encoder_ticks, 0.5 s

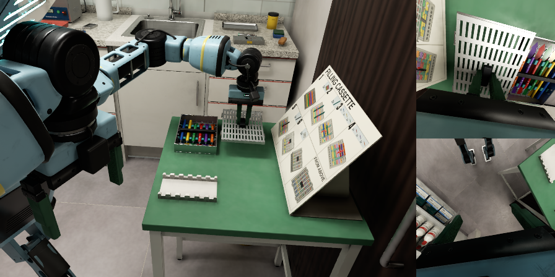R joints 143 11 -75 99 -62 104 -85, 366 9 294, 0 0 -100, 0 100 0, 110. L joints 81 100 -57 85 -83 87 -79, 343 682 79, 1 -1 -100, -91 -42 0, 18. Torso joints 393. Base. Camera 660 -203 629, -37 74 -56, 88 48 5
3675,2172,1199,3171,1346,3237,1080,110,2969,3189,1405,3019,1102,3038,1152,18,393,0,0,2048

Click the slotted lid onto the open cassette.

3674,2172,1198,3173,1346,3236,1080,110,2976,3301,1321,3161,1144,2959,1201,0,393,0,0,2048
